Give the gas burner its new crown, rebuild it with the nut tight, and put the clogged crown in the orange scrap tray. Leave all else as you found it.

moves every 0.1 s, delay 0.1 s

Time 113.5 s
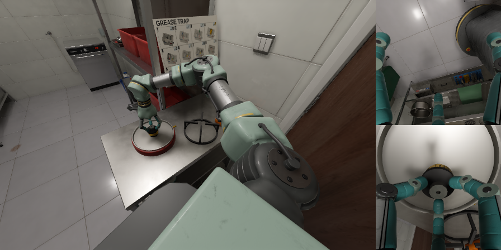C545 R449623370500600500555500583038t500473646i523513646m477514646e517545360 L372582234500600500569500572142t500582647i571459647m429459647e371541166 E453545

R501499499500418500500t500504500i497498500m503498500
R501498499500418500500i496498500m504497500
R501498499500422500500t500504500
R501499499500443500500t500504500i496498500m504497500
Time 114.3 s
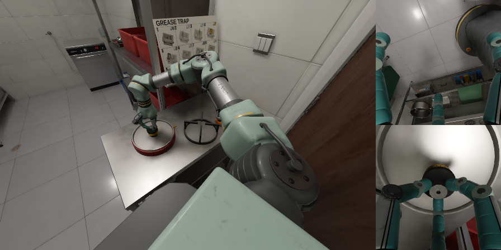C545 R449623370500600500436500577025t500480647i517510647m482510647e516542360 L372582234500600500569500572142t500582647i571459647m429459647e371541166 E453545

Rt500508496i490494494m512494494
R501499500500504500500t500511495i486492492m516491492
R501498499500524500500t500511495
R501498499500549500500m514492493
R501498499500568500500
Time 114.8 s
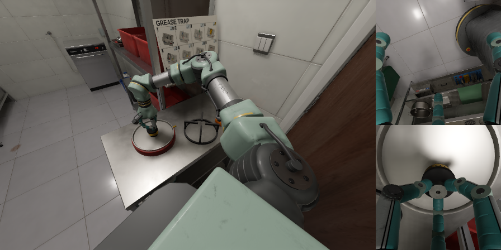C545 R449623370500600500446500584022t500481646i516509646m484509646e516542360 L372582234500600500569500572142t500582647i571459647m429459647e371541166 E453545

R501498499500577500500
R501498499500580501500t500511495i486493493
R501498499500581501500t500513494i484491491m516491491
R501498499500582500500t500514493i482490490m518489490
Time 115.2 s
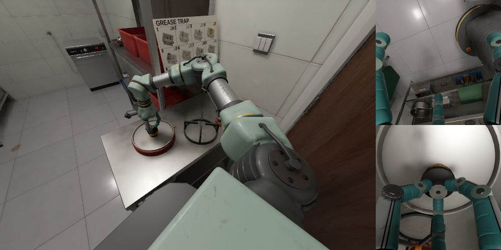C545 R449623370500600500514500599022t500481646i516509646m484509646e516544360 L372582234500600500569500572142t500582647i571459647m429459647e371541166 E453545

R501498500500582500500t500515493i481490489m519489489
R500498500500582500500e498506500
R501498500501582500500
R501498500501582500500
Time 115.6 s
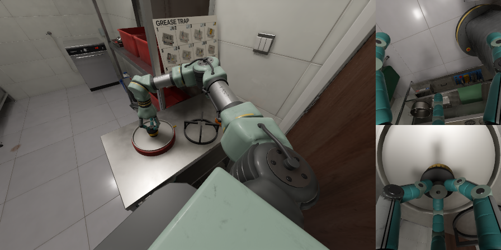C545 R449623370500600500586500551021t500482646i516509646m484509646e517546361 L372582234500600500569500572142t500582647i571459647m429459647e371541166 E453545

R501498500500582500500
R501498500500582501500
R501498500500582501500
R501498500500582500500
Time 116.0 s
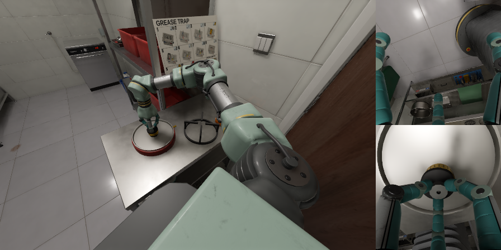C545 R449623370500600500594500465021t500482646i516509646m484509646e518548361 L372582234500600500569500572142t500582647i571459647m429459647e371541166 E453545

R501498500500582500500
R501498500500582500500
R501498500500582500500
R502498500500582500500
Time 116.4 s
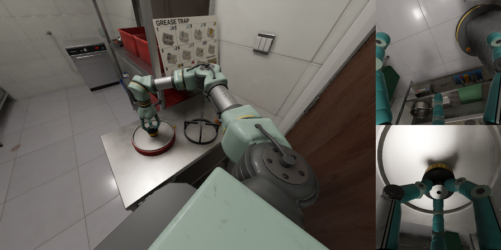C545 R449623370500600500531500405021t500482646i516509646m484509646e518552361 L372582234500600500569500572142t500582647i571459647m429459647e371541166 E453545

R502498499500582500500
R501498499500582500500
R501498499500582500500t500511495i485492492m515491492
R501498499500582500500t500504499i495497498m505497498
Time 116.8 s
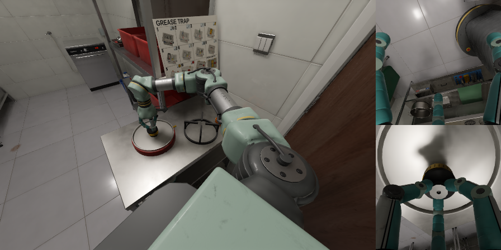C545 R449624370500600500445500417021t500482646i516509646m484509646e519556361 L372582234500600500569500572142t500582647i571459647m429459647e371541166 E453545

R501498499500574501500t500499500i501500500m499500500
R501499499500533500500t500498500i501501500m498501500
R501499499500484500500t500497500i502502500m497501500
R501499499500446500500t500497500i503503500m496502500
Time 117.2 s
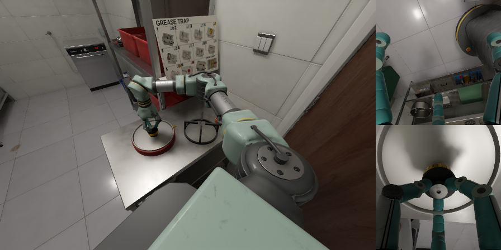C545 R449623370500600500402500479025t500480646i518510646m482510647e519559361 L372582234500600500569500572142t500582647i571459647m429459647e371541166 E453545

R501499499500428500500t500494500i505503500m495503500
R501499500500421500500
R502499499500419500500
R501498499500418500500
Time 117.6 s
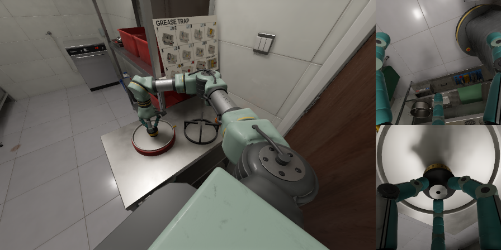C545 R449624370500600500436500424036t500474646i522513646m478513646e519556361 L372582234500600500569500572142t500582647i571459647m429459647e371541166 E453545

R501499499500418500500
R501498500500418500500
R501499500500418500500
R501498500500418500500
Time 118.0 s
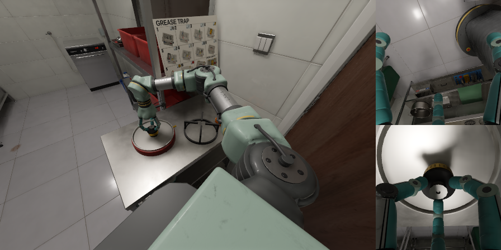C545 R449624370500600500520500402038t500473646i523513646m477513647e518553361 L372582234500600500569500572142t500582647i571459647m429459647e371541166 E453545

R501499499500418500500
R501498499500418500500
R501499499500418500500
R501498499500418500500
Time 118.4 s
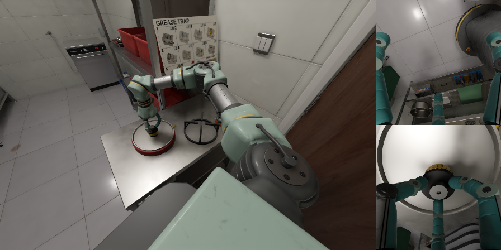C545 R449624370500600500589500455038t500473646i523513646m477513647e518549361 L372582234500600500569500572142t500582647i571459647m429459647e371541166 E453545

R501499499500419500500
R501499500500419500500
R501499500500418501500
R502499500500418500500
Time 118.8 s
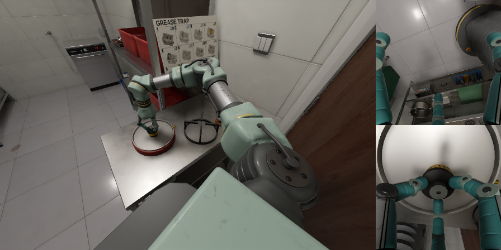C545 R449623370500600500591500541038t500473646i523513646m477513647e517546361 L372582234500600500569500572142t500582647i571459647m429459647e371541166 E453545

R502498499500418500500
R501498499500418500500
R501499499500418500500t500504500i497498500m504498500
R501499499500418500500t500505500i496498500
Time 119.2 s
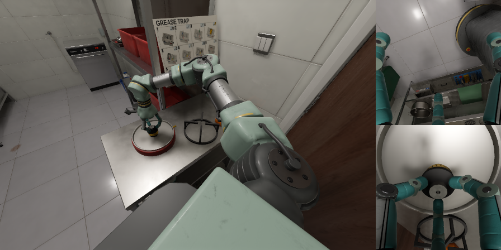C545 R449623370500600500524500597038t500473646i523513646m477513647e516544360 L372582234500600500569500572142t500582647i571459647m429459647e371541166 E453545

R501499500500422500500i496498500m504498500
R501499500500443500500t500505500i496498500m504498500
Rt500505500i496498500m504498500
Rt500505500i496498500m504497500
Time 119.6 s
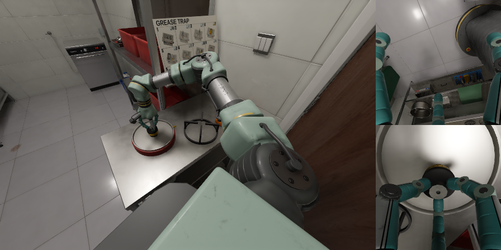C545 R449624370500600500445500583028t500479646i519511647m481511647e516542360 L372582234500600500569500572142t500582647i571459647m429459647e371541166 E453545

Rt500499500i498499500m504497500
Rt500504498i496497498m505497498
R501499500500499500500t500511495i488493493m512494493
Rt500514494i485491492m514493492
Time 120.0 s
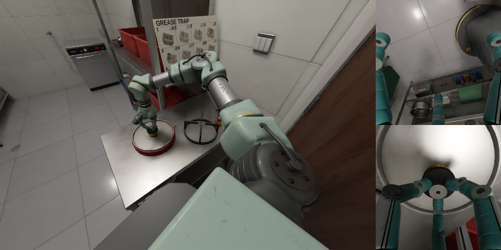C545 R449623370500600500435500576024t500480647i518510647m483509647e516542360 L372582235500600500569500572142t500582647i571459647m429459647e371541166 E453545

Ri486492493
Rt500512495
R501498500500504500500t500512494m514492492
R501498500500525500500i486492492
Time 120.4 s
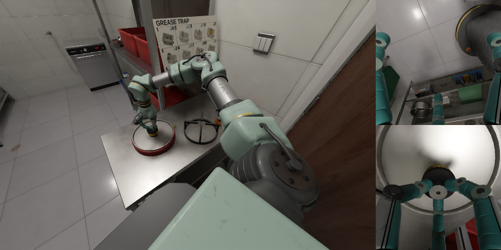C545 R449624370500600500435500576022t500481646i517509646m484509646e516542360 L372582234500600500569500572142t500582647i571459647m429459647e371541166 E453545

R501498500500549500500
R501498500500568501500m514491492
R501498499500577500500e499504500
R501498499500580500500t500514493i484492491m515490491
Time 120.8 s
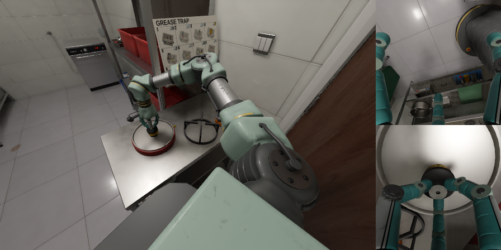C545 R449624370500600500481500598021t500481646i517509646m484509646e516543360 L372582234500600500569500572142t500582647i571459647m429459647e371541166 E453545

R501498499500582500500t500515493i482491490m517489490
R501498499501582500500t500516492i481490489m518488488
R501498499501582500500m518488489
R501498499500582500500
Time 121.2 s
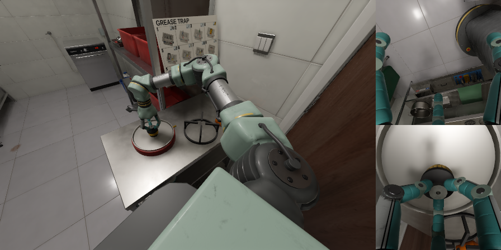C545 R449624370500600500564500577021t500482646i517509646m484509646e516544360 L372582234500600500569500572142t500582647i571459647m429459647e371541166 E453545

R501498500500582501500
R501498500500582501500
R501498500500582500500
R501498499500582500500
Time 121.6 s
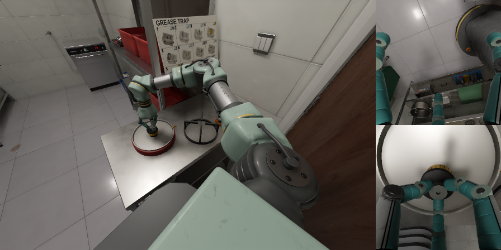C545 R449624370500600500600500498021t500482646i517509646m484509646e517547361 L372582234500600500569500572142t500582647i571459647m429459647e371541166 E453545

R501498499500582500500i481491490
R501498499500582500500
R501498499500582500500
R501498499500582500500
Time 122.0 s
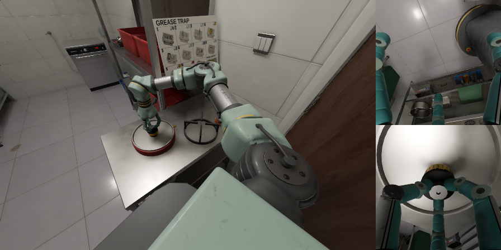C545 R449624370500600500560500420021t500482646i517509646m484509646e518550361 L372582234500600500569500572142t500582647i571459647m429459647e371541166 E453545

R501498499500582500500
R501498500500582500500
R501498500500582500500
R501498500500582500500
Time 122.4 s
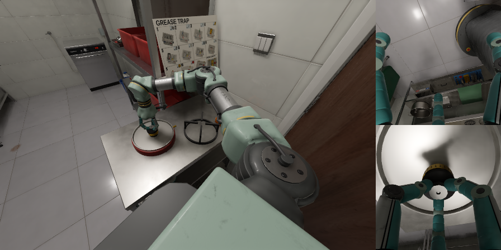C545 R449624370500600500475500403021t500482646i517509646m484509646e519554361 L372582234500600500569500572142t500582647i571459647m429459647e371541166 E453545

R501498499500582500500t500512495i485493493m514490492
R501498500500582500500t500504499i495498498m505496498
R501498499500574500500t500499500i501500500m499500500
R501498500500533500500t500498500i502501500m498501500e498503499
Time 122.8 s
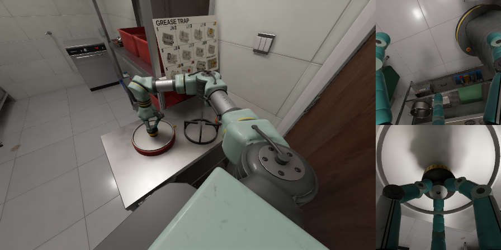C545 R449624370500600500409500459023t500481647i518509646m484510646e519558361 L372582234500600500569500572142t500582647i571459647m429459647e371541166 E453545

R501499499500486500500t500497499i502502499m497501499
R501499499500448500500t500496499i502502499m496501499
R501500499500430500500t500495500i504503500m494503500
R501499499500424500500t500496501
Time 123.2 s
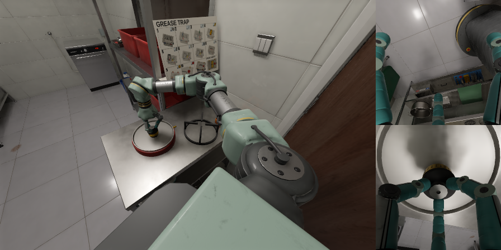C545 R449625370500600500414500449030t500477646i520511646m481511646e519559361 L372583234500600500569500572142t500582647i571459647m429459647e371541166 E453545

R501499500500422500500t500497501
R501498499500421500500
R501499499500421500500
R501498499500421500500i500501500
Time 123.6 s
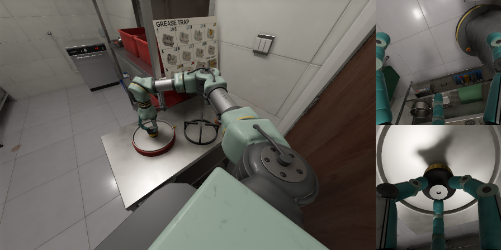C545 R449625370500600500482500402038t500473647i523513646m477514646e518555361 L372583234500600500569500572142t500582647i571459647m429459647e371541166 E453545

R501499499500421500500t500504500i497499500m503498500
R501499500500420501500t500505500i496498500
R501499500500424500500t500505500m503498500
R501499499500445500500t500505500i496498500m504498500
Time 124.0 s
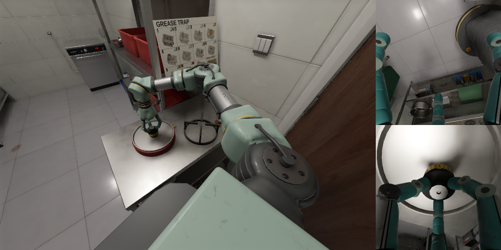C545 R449625370500600500563500423031t500477647i521512646m479512646e518552361 L372583234500600500569500572142t500582647i571459647m429459647e371541166 E453545

R501499499500468500500t500505500i496498500m503498500
Rt500505500i496498500m504498500
Rt500500499i501500500m504498500
R502499499t500503499i497497499m503498499
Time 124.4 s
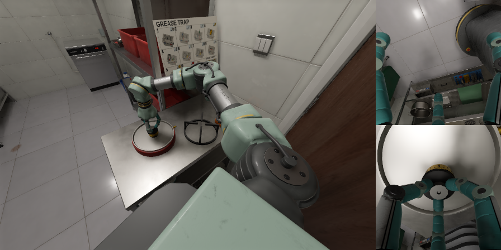C545 R449625370500600500587500451025t500481647i518511647m482511647e517550361 L372583234500600500569500572142t500582647i571459647m429459647e371541166 E453545

Rt500509496i489493495m510494495
R502499500500504500500t500513494i484491492m513492492
R501499500500524500500i486492492m513493493
R501499499500546500500i487492493
